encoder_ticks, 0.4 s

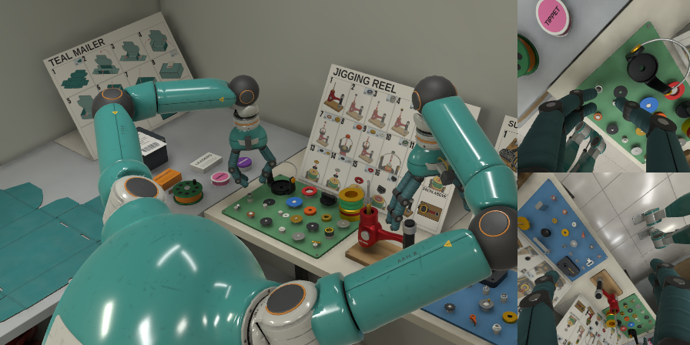R joints 133 67 -69 99 113 -106 -89, 482 -156 255, 1 0 -100, -90 43 0, 126, tips 0 -75 146, 12 74 147, -12 74 147. L joints 102 95 -74 96 -79 84 -12, 509 422 66, 0 0 -100, 79 -61 0, 25, tips 0 25 145, 12 -17 146, -12 -17 146. Torso joints 357. Base. Camera -537 -1011 1153, 51 69 -52, 77 -63 -8
3556,2813,1266,3173,3335,842,1041,126,0,-75,146,12,74,147,-12,74,147,3204,3132,1210,3144,1145,3005,1907,25,0,25,145,12,-17,146,-12,-17,146,357,0,0,2048

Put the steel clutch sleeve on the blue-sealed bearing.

3556,2813,1266,3173,3335,842,1041,126,0,-75,146,12,74,147,-12,74,147,3185,3134,1204,3140,1139,2983,1896,21,0,21,145,12,-16,146,-12,-16,146,357,0,0,2048
